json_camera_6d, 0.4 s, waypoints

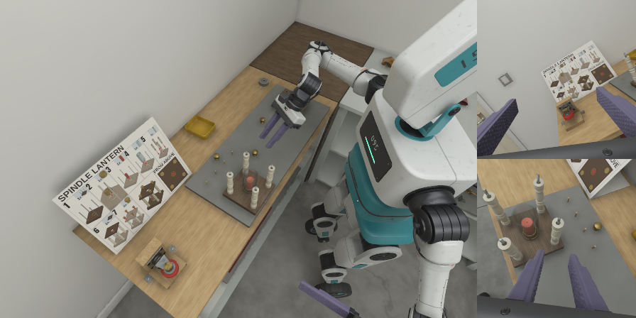R 105 -71 1039, -49 67 56, -42 -74 52, 39. L 124 338 618, -83 -42 37, 53 -37 76, 128. Base. Camera 1012, 2 -58 -82
{"right": {"position": [0.105, -0.071, 1.039], "rotation": [-0.763, -0.023, -0.645, -0.421, -0.740, 0.525], "gripper": 0.039}, "left": {"position": [0.124, 0.338, 0.618], "rotation": [0.184, -0.828, -0.530, 0.526, -0.373, 0.764], "gripper": 0.128}, "base": [0.000, 0.000, 0.000]}

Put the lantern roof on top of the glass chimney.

{"right": {"position": [0.106, -0.160, 1.130], "rotation": [-0.840, -0.175, -0.513, -0.178, -0.805, 0.566], "gripper": 0.039}, "left": {"position": [0.124, 0.338, 0.618], "rotation": [0.183, -0.828, -0.530, 0.526, -0.373, 0.764], "gripper": 0.128}, "base": [0.000, 0.000, 0.000]}
